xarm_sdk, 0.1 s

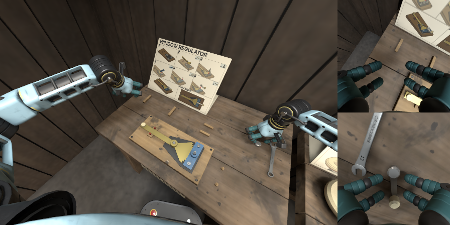R 483 -350 816, 4 1 -100, -12 99 1, 36, tips 19 -26 111, 19 26 110, -19 26 110, -19 -26 110. L 561 266 946, 49 -4 -87, 6 -99 8, 40, tips 19 28 112, 19 -28 112, -19 -28 112, -19 28 112. Base. Camera 129 13 1369, 62 11 -77, 17 -99 0
right.set_servo_cartesian([482.7, -350.5, 816.2, 179.7, 2.1, -173.1])
right.set_gripper_position(275)
right.move_thumb(18.7, -26.2, 110.6)
right.move_index(18.6, 26.1, 110.4)
right.move_middle(-18.6, 26.2, 110.5)
right.move_ring(-18.6, -26.0, 110.3)
left.set_servo_cartesian([561.3, 266.4, 945.5, 174.7, -29.2, 6.0])
left.set_gripper_position(307)
left.move_thumb(18.6, 28.2, 112.5)
left.move_index(18.6, -28.3, 112.5)
left.move_middle(-18.6, -28.1, 112.3)
left.move_ring(-18.6, 28.3, 112.5)
base.move(0.0, 0.0, 0.0)

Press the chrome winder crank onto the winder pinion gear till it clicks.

right.set_servo_cartesian([481.6, -350.0, 797.5, 179.7, 2.1, -172.6])
right.set_gripper_position(272)
right.move_thumb(18.7, -26.2, 110.8)
right.move_index(18.6, 26.2, 110.1)
right.move_middle(-18.6, 27.1, 110.4)
right.move_ring(-18.6, -26.3, 110.2)
left.set_servo_cartesian([561.5, 266.3, 945.4, 174.7, -29.1, 6.0])
left.set_gripper_position(305)
left.move_thumb(18.5, 29.1, 112.2)
left.move_index(18.6, -28.2, 112.6)
left.move_middle(-18.6, -28.6, 112.6)
left.move_ring(-18.6, 28.5, 112.4)
base.move(0.1, -0.1, 0.0)
